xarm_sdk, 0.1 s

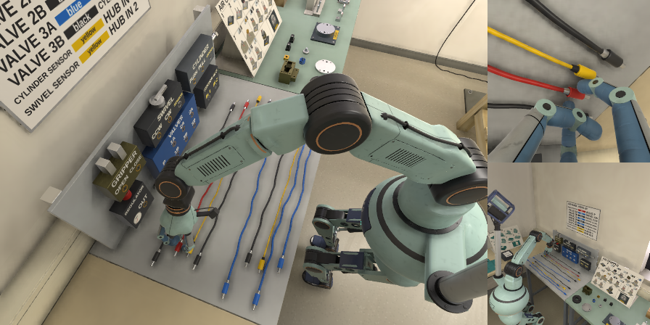R 542 302 16, 1 32 -95, 0 95 32, 32, tips 0 29 102, 18 11 147, -18 11 147. Base. Camera 312 435 787, 17 -49 -86, -94 -34 1
arm.set_servo_cartesian([542.3, 302.2, 16.5, 161.5, 0.2, 179.7])
arm.set_gripper_position(189)
arm.move_thumb(0.0, 28.9, 102.3)
arm.move_index(18.4, 10.6, 146.7)
arm.move_middle(-18.4, 10.5, 146.6)
base.move(0.0, 0.0, 0.0)

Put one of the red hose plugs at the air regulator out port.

arm.set_servo_cartesian([542.3, 302.2, 14.0, 161.5, 0.2, 179.7])
arm.set_gripper_position(185)
arm.move_thumb(0.0, 28.8, 102.4)
arm.move_index(18.8, 10.9, 147.1)
arm.move_middle(-18.8, 10.9, 147.1)
base.move(0.1, 0.0, 0.0)
